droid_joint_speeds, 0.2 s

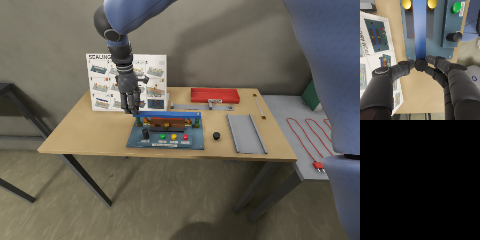R joints 127 -1 -125 98 -51 32 20, 710 159 123, -1 0 -100, -98 20 1, 23, tips 0 -23 176, 15 22 178, -15 23 177. Torso joints 604. Base. Head -4 43. Camera 140 -7 574, 72 -5 -69, -7 -100 0

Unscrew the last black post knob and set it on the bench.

[0.19, -0.12, -0.29, 0.05, 0.46, 0.11, -1.72, 0.95, 0.000, 0.000, 0.000, 0.000, 0.000, 0.000, 0.000, 0.000, 0.000, 0.004, 0.000, 0.000, 0.00, 0.00, 0.00]
